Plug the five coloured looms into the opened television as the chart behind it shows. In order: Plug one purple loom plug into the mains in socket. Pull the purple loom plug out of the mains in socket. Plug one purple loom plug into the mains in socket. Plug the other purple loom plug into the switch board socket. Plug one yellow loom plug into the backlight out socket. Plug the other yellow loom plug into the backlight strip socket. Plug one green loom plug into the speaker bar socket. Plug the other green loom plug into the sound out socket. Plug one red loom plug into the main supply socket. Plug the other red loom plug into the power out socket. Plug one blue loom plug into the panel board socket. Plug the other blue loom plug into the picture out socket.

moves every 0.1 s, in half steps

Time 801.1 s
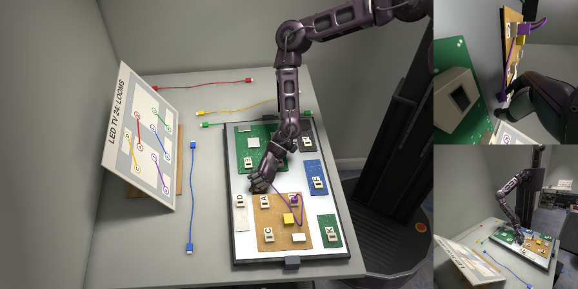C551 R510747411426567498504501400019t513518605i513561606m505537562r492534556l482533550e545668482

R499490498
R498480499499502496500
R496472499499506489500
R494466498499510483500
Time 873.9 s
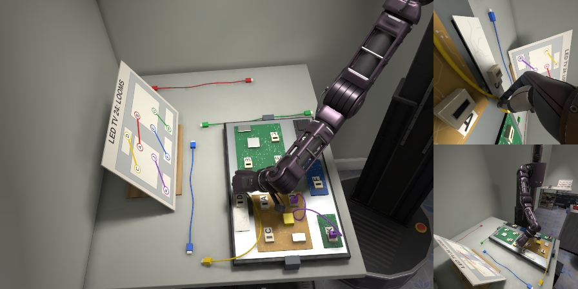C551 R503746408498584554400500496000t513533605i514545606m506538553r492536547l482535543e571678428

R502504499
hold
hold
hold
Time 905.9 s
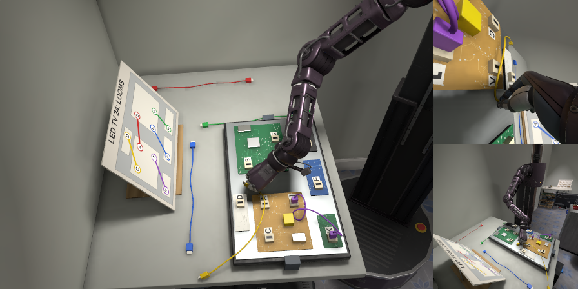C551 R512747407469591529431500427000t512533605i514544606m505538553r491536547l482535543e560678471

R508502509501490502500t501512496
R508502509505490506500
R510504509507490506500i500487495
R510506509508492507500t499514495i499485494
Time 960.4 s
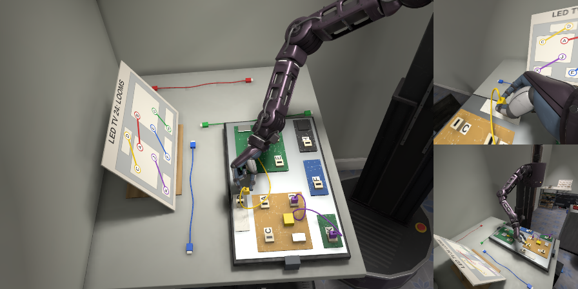C551 R504729395507566425400502493006t514526605i513551605m505538553r492536547l482535543e552667482

R476534491498512508500
R483528493
R491520495499504502500
R496512499
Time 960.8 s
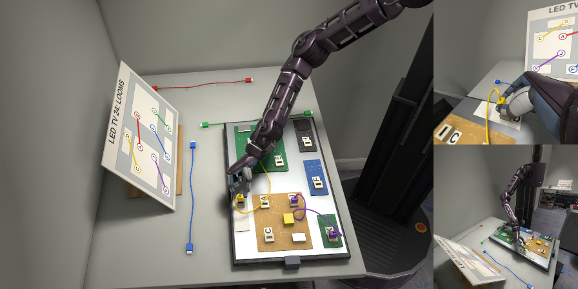C551 R501735394502566425400500497006t513526605i513551605m505538553r492536547l482535543e557674476

R500508500
hold
hold
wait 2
Rt500516495
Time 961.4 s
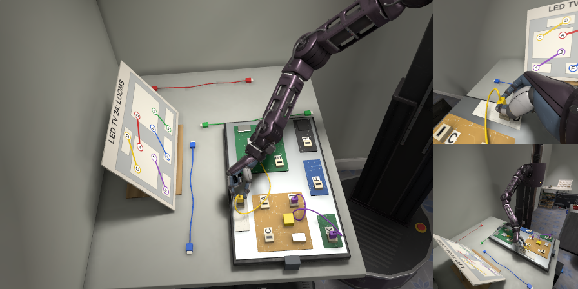C551 R501736394502566425400500497006t513526605i513551605m505538553r492536547l482535543e557675475

hold
hold
hold
hold
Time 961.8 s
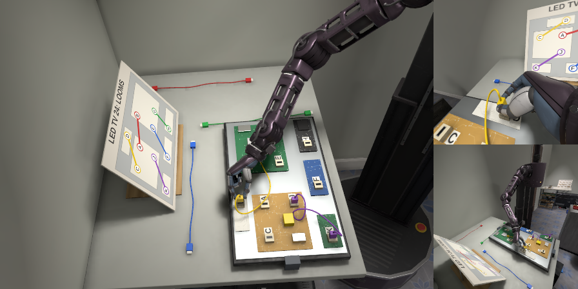C551 R501736394502566425400500497006t512526605i513551605m505538553r492536547l482535543e557675475

R502498501
R501498502
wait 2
R502498499
hold
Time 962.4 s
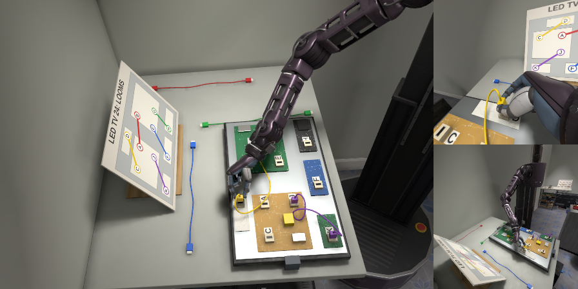C551 R501736394502566425400500497006t512526605i513551605m505538553r492536547l482535543e557675475

R502500499501500498500
R502502499501498496500
R501504498500498494500
R501508498500498492500
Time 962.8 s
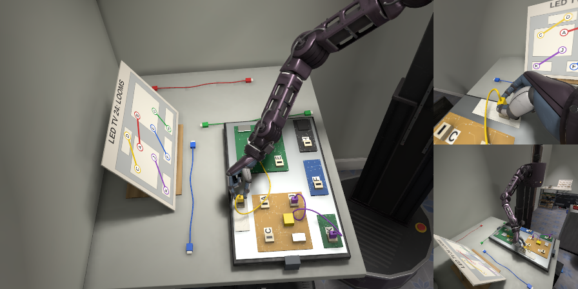C551 R501737394505566425400503496006t512526605i513551605m505538553r492536547l482535543e556674475

R501510498503498490500
R502510501508500494500
R502506501515500498500e472472489
R502504499525500501500
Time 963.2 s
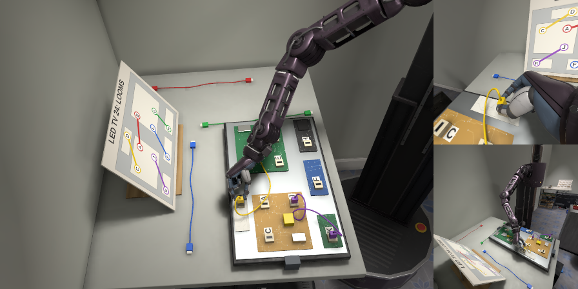C551 R501738394508571430400507496006t512526605i513551605m505538553r492536547l482535543e552670473

R502502499533502502500
R502502499540502500500
R502502501542502500500
R504502499544502501500
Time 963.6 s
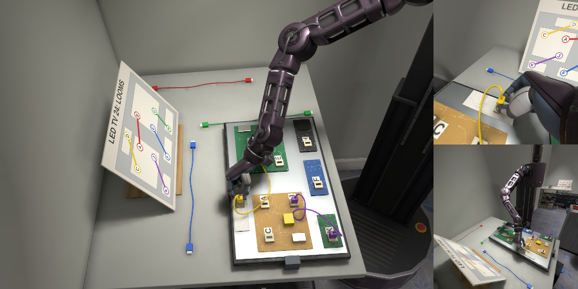C551 R500739395506587451400506500006t513526605i513551605m505538553r492536547l482535543e545662467

R505500497542500500500
R504500495538500499500
R504500495529500500500
R503500497521502500500
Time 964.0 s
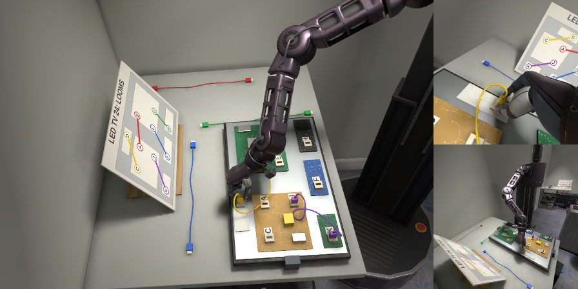C551 R501739395506596473400506501006t513526605i513551605m505538553r492536547l482535543e543659460

R503500497
R502500499504500499500
hold
hold
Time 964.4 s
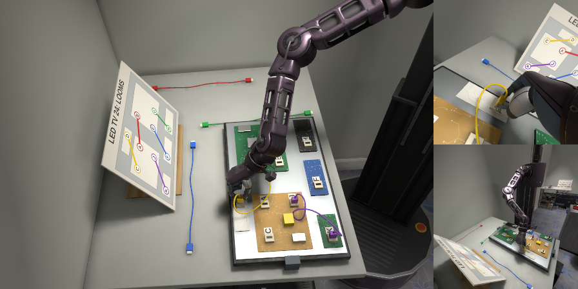C551 R501739394506597476400507502006t513526605i513552605m505538553r492536547l482535543e543658458

hold
R502502501t502522491i504479491
R502504501t501523490i504478490
R502506501i504477490
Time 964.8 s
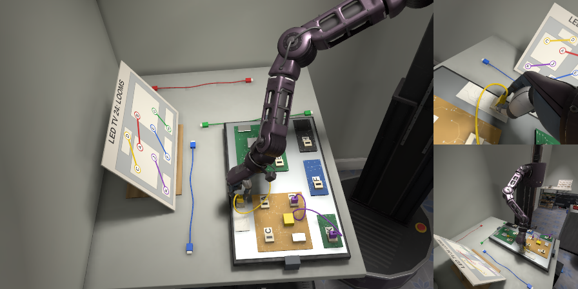C551 R501739395506597476400507502005t512527604i514552605m505538553r492536547l482535543e543659458

R502508501
Rt503522491
R502508499
hold
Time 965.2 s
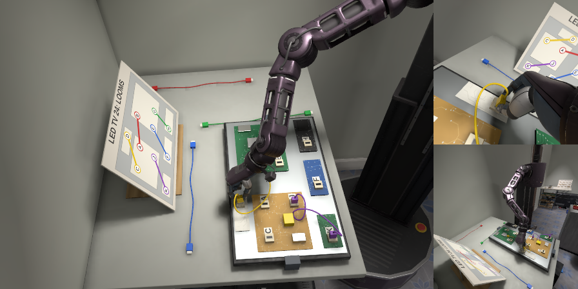C551 R500739395506597476400506502005t511527604i515551605m505538553r492536547l482535543e543659457

hold
hold
hold
hold
R506510500502506509500t506528487i504471485
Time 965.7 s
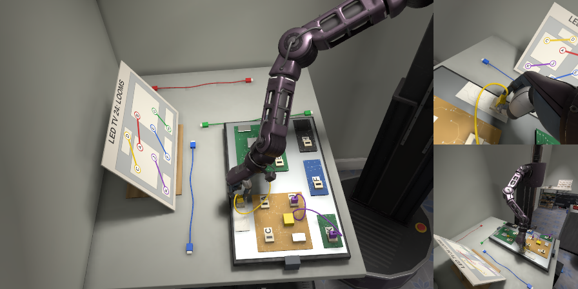C551 R500739395505597476400506502005t512527604i515551605m505538553r492536547l482535543e543659457

R509512498504512514500t506529486i504470484
R507512496504510514500t506530486
R506512495503506509500
R505512497
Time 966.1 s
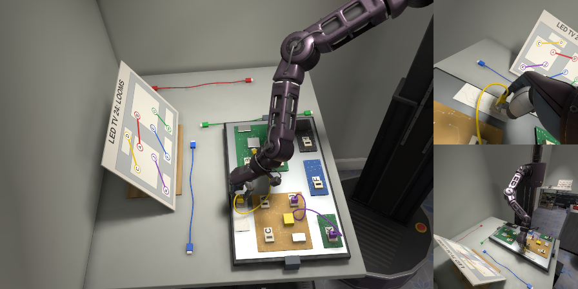C551 R501740394495597478400497509004t513528604i513551605m505538553r492536547l482535543e545661456

hold
R504514499500500500500
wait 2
Rt505534482i507466479
Rt506539476i509462473
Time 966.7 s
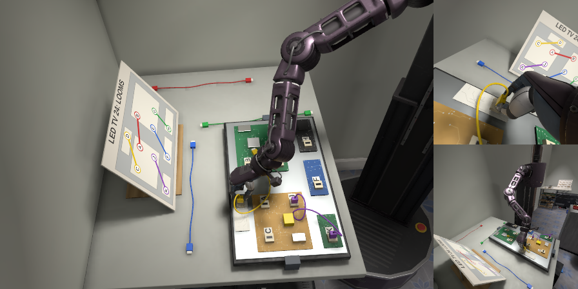C551 R501740394495597478400497509004t513528604i513551605m505538553r492536547l482535543e545661456

R502514499t506540475i509461472
R502516499
R502518499t506538476
Ri510459471
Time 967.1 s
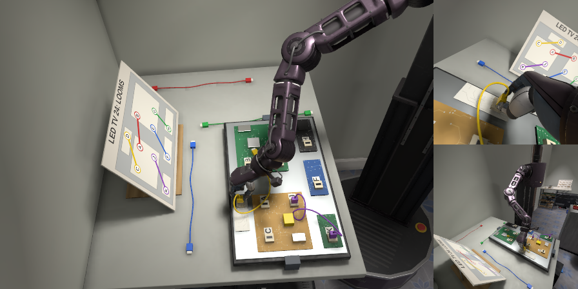C551 R501740394495597478400497509003t513530603i513554605m505538553r492536547l482535543e545662456

R500520500t506536478i510458471
hold
Rt507537476i510458472
hold
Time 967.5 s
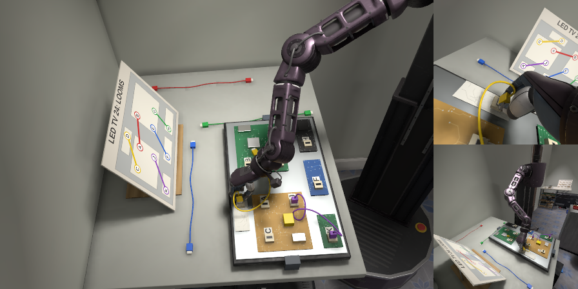C551 R501742395495598478400497509003t510531602i513554605m505538553r492536547l482535543e545662455

hold
hold
hold
hold
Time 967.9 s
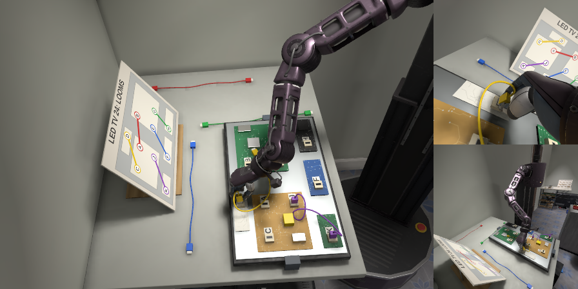C551 R501742395495598478400497509002t510531602i513554605m505538553r492536547l482535543e545662455

hold
hold
hold
hold
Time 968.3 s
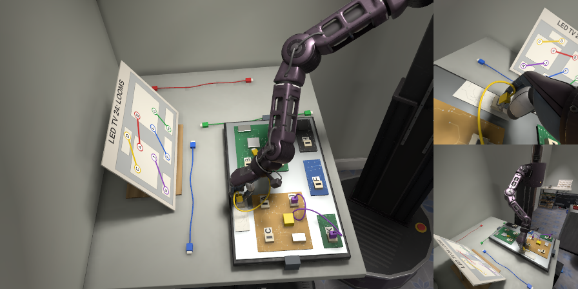C551 R501742395495598478400497509002t509531602i513554605m505538553r492536547l482535543e545662455

hold
hold
R501504496t508534479i509460475
R499500496t507528486i507466483
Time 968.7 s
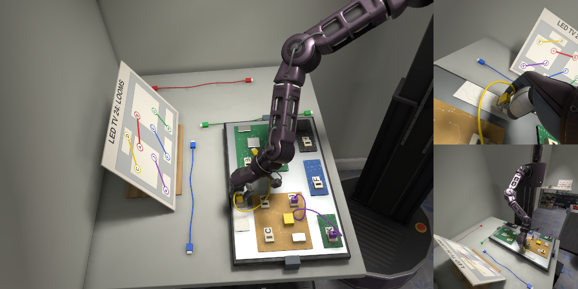C551 R501741395495598478400497509003t510531602i513554605m505538553r492536547l482535543e545662455

R500496494t505522491i505471488
R502494494t505518493i504475490
R501490496t505517494i504479492
R503486497t505516495i502482493
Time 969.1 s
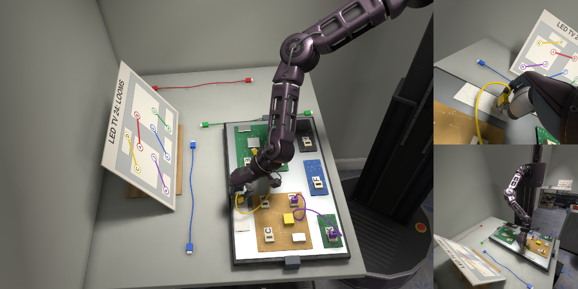C551 R501740394495598479400497509003t509529603i520551605m505538553r492536547l482535543e545662456

R503480497t505514496i499484494
R502476499t506513496i495486494
R502476501t506514496i500487495
R502480501t504514496i501487496
